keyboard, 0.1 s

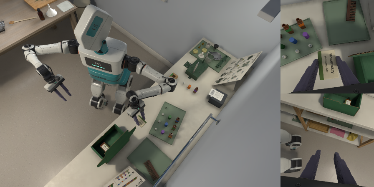R -447 1265 663, 39 88 -25, -54 0 -84, 39. L 90 1317 514, 28 92 -27, -68 -1 -73, 51. Base. Camera 1487, 6 87 49, 100 -7 0

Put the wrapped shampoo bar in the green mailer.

L> a21 f2 w3 x12
